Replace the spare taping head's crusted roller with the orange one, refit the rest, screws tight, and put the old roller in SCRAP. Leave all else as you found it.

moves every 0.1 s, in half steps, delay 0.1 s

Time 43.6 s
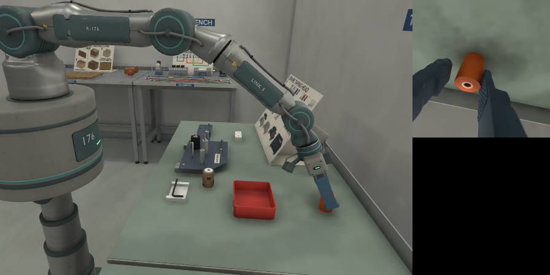C523 R587611414544589492518500598045e478503432

hold
R497496501500500500482
hold
hold
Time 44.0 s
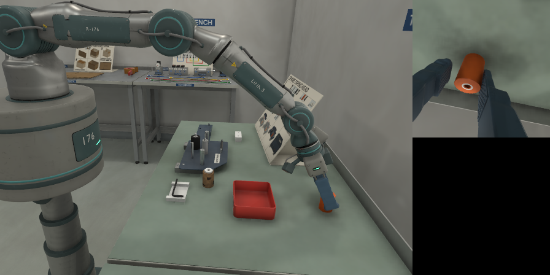C523 R587612414544589492518500598039e478503432

hold
hold
R497498501499500497492
hold
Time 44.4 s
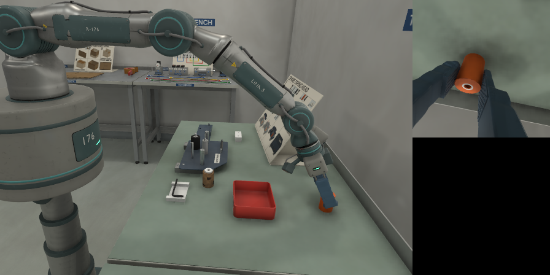C523 R586612414544589492518500598034e478503432

R497498501500500500500
hold
hold
R494474501
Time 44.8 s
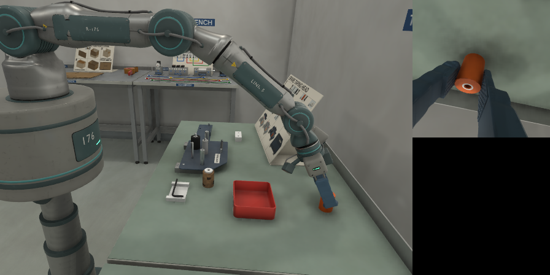C523 R586612414544589492518500598034e478503432

R492448504
R485418509500498500500
R472408517
R454406530503500499500
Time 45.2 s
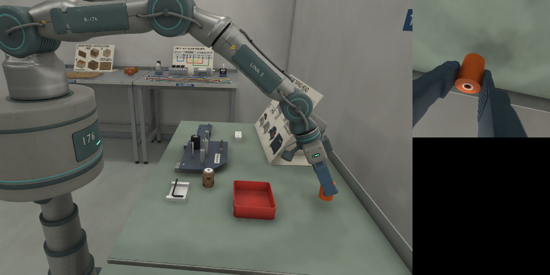C523 R584600415545589492518500598034e477492432

R436418542507502497500
R419446554509502501500
R406476563508502506500
R401494566507502504500
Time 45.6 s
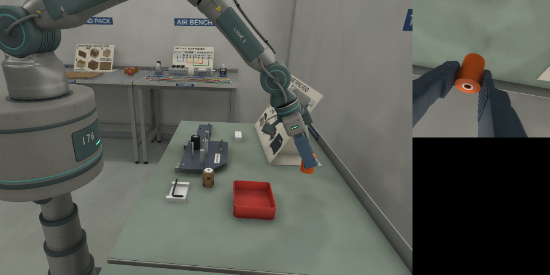C523 R570586425546589496519495598034e471467436

R398498567507502504500
R398500567507502504500
R403500563
R428500548
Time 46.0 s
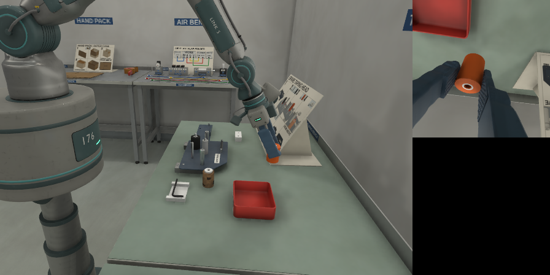C523 R549586439544590499521491597034e464452442

R451498530
R466500523
R468498520
R468496520
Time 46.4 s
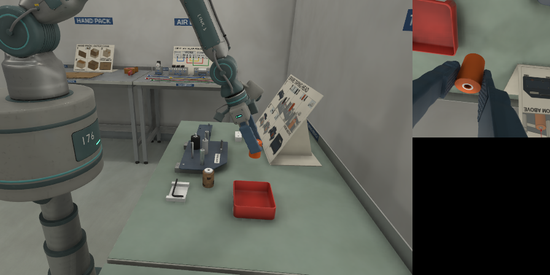C523 R539586445544590499520491597034e461447446

R465496520499500502500
R446498534
R421498551499498502500
R402500562497496501500
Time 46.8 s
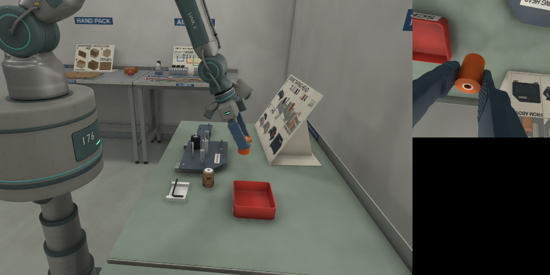C523 R529586452543590499520491598034e458444450

R399498563496494499500
R399498563496492499500
R402498562496492499500
R405500560493490500500
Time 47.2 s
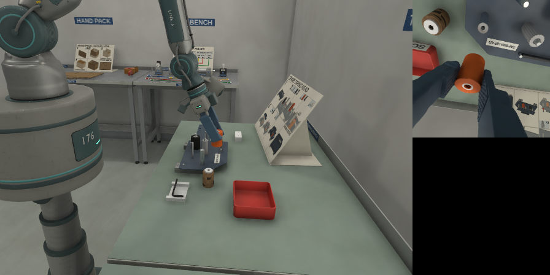C523 R508586466544590498516494599034e453438460

R412500557491488499500
R429498546494488498500
R450498529496490499500
R472498513
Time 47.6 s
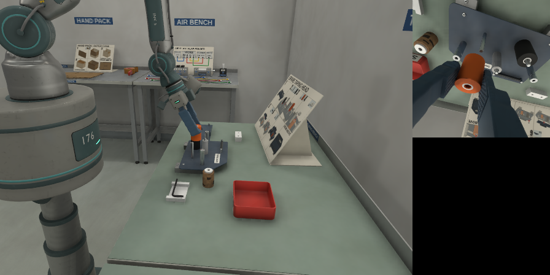C523 R491586477546589497507500600034e447435473

hold
R497496501
hold
hold
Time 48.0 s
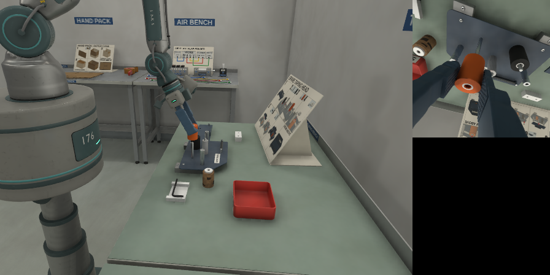C523 R489586478545589497506500600034e446435475

R498498499
R498502499
R494514498
R493524500
R494526498
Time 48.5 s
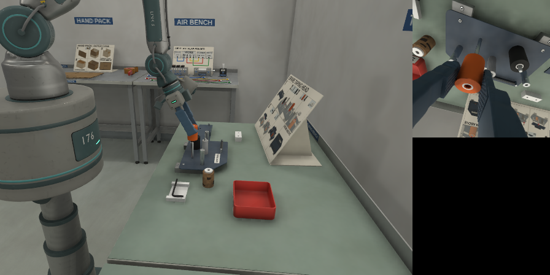C523 R489587478545589497506500600034e447436475

R497524498
R494536498
R493548500
R493552500502500501500
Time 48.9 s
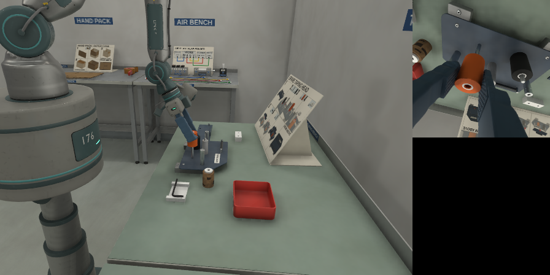C523 R489594478546589496506501600034e451442478

R493550500
R493538500
R493526500
hold
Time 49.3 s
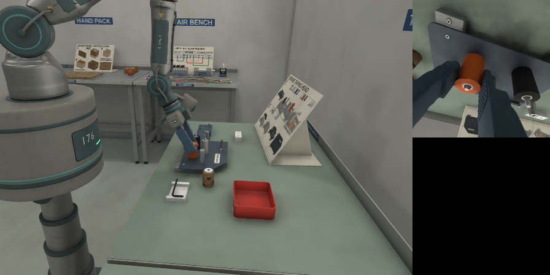C523 R489604478545589497506500600034e458452480

hold
hold
R493500500500500500515
R493500500500500500512
hold
